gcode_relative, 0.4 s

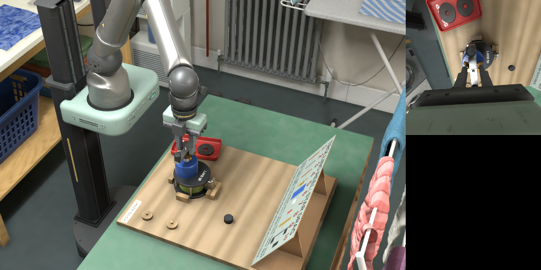R 464 -255 164, 0 0 -100, 100 -1 0, 28. Camera 992 -1269 1190, -32 69 -65, 91 42 -1

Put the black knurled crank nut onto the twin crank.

G91 G1 X32.5 Y-16.1 Z38.6 A-0.1 B-0.1 C22.1 S36.1
